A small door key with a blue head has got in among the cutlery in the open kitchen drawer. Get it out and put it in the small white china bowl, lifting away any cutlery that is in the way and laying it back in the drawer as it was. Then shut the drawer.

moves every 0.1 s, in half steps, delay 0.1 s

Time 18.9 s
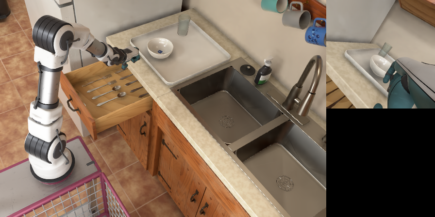C549 R474777559514596525559472576030t516516607i516578608m506543574r490540566e422666466

R465576444489502505500e515510519
R483588463486502504500
R493598478483500504500
R503602491482500505500
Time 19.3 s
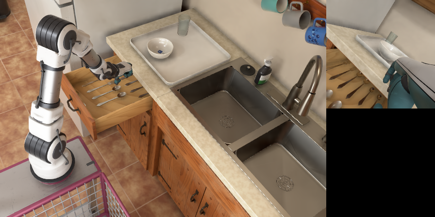C549 R467794549513598518560478577030t516516607i516578608m506543574r490540566e424668469

R509600496480502506500
R512600500479502504500
R513598501481502503500
R513600501482500505500
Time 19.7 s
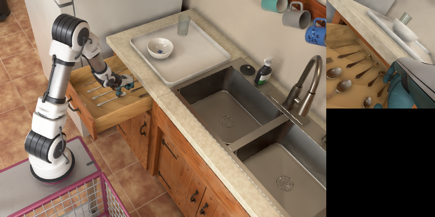C549 R469815548509600503561492579030t516516607i516578608m506543574r490540566e430677486

R512594500483500504500
R511578498485502503500e521558558
R506554498489502502500e515544541
R504528499
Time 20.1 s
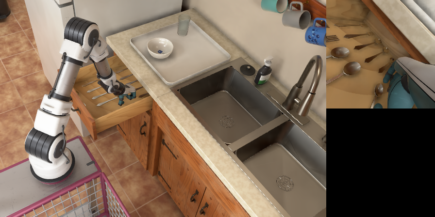C549 R471834548506599491562503578030t516516607i516578608m506543574r490540566e435690501

hold
hold
hold
R512502504500498500500
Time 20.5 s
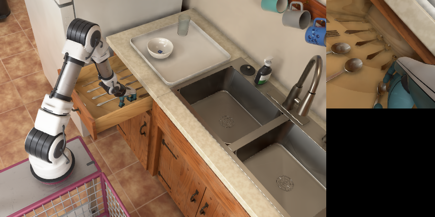C549 R472836548506599490562504578030t516516607i516578608m506543574r490540566e437693503

R525510510
R540518517500498500500
R544522519500498500500
R536528515500498500500
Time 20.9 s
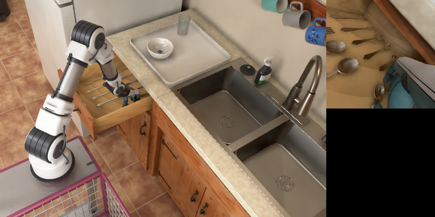C549 R478840551506599490561504579030t516516607i516578608m506543574r490540566e440696505

R520530508
R508524502
R503516501t501504500i500495500
R499508498t501505500
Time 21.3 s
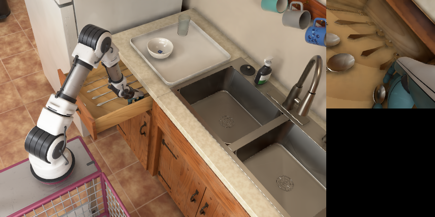C549 R482846553506599490560504580030t516516607i516578608m506543574r490540566e445702508

R499502498i501495500
Rt500499500i501495500
Rt500498500i501495500
Rt500500499i500499499
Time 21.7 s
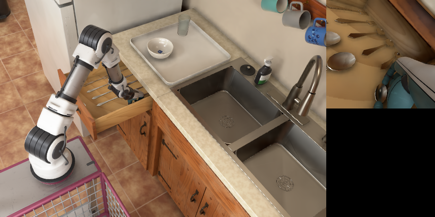C549 R482847553506599490560504580024t516519607i517572608m506543574r490540566e446704508

Rt500504499i500498498m500500498r500500498
Rt500506499i500498498m500500497r500500497
Ri500496499m500500497r500500497
R499496498t501504500m500500497r500500497
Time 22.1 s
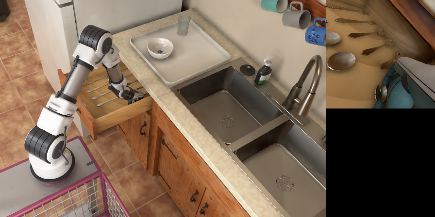C549 R482847553506599490560504580022t516520606i517572607m506543572r490540564e446704508

R499488498i501495499m500500497r500500497
R499476498m500500497r500500497
R497464495500502500500m500500497r500500497
R497460492500508500500t500504499i500497500m500500497r500501497
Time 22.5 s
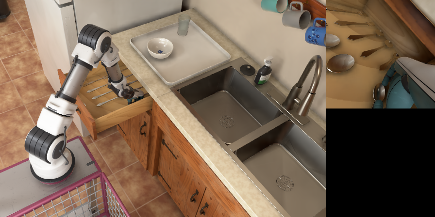C549 R482844553506599490560504580020t517522607i517569607m506544568r490540560e445702507

R493468490500520500500m500500497
R491482489499530498500i500496499r500501499
R491496489499534498500t500504499m500501498r500501499
R492506491499532498500i501495498
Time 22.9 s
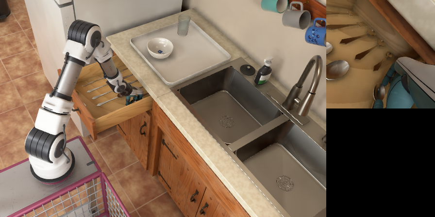C549 R480839551505599489572504569019t517523607i517570608m506544565r490541558e436698508

R496518493499524498500m500501498r500501499
R497526495499514498500r500501499
R499526496500506500500
R499518496500502500500t500503499i500496499
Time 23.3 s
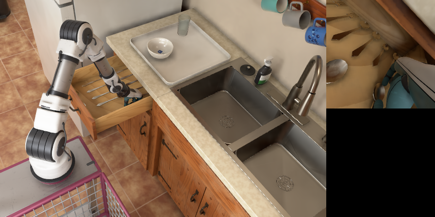C549 R479844550503599488581504558020t517523607i517570608m506545563r490543556e427702515

Rt500501500i500499500
Rt500499500i500501500
Rt500496500i500503500
R499498498t499494500i499506500
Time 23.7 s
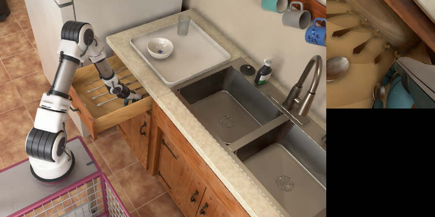C549 R479845550503599488582504557021t517522607i517570608m506545563r490543556e427704516

Rt499494500i499509500m500499505r500498504
R499496498i499506500m500499506r500499505
Rm500500506r500499505
R499494498m500500506r500499506
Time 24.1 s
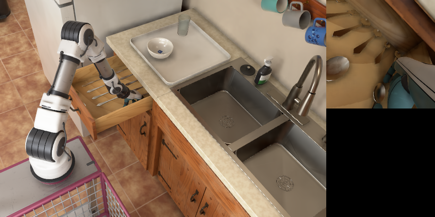C549 R479846550503599488582504558031t516516607i516579608m506544568r490541560e427705516

R499482498i500499500m500500505
R497466502
R491444504m500500502r500500501
R482430502502498499500t501505499i501494500r500500501
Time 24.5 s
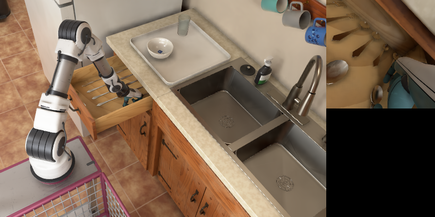C549 R479842551503599488582504558031t516515607i516578608m506544573r490540565e425702515

R468416502505492497500t502512499i502489500e461440456
R454408499508488495500i502488500
R437406499512486492500t501509500i501489500
R426414496512486492500i500495500
